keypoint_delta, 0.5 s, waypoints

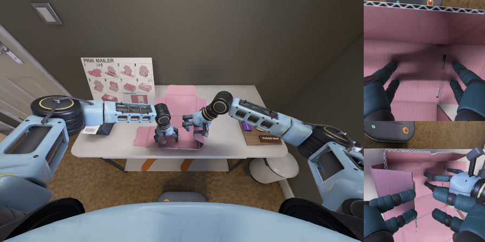R 40 516 309, -48 88 2, -88 -48 4, 23, tips 19 -20 108, 19 20 108, -19 20 108, -19 -19 108. L -84 623 319, 0 100 1, -100 0 -1, 98, tips 18 58 131, 19 -56 131, -19 -57 131, -19 58 131. Base. Head 0 55. Camera 638, 0 82 57, 100 0 0

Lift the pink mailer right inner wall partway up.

R534493499525510500498503501t500490504i500506503m500507503r500493503 L500508499504499501495500499t500498501i500501501m500501500r500498501 B500500500 E499500
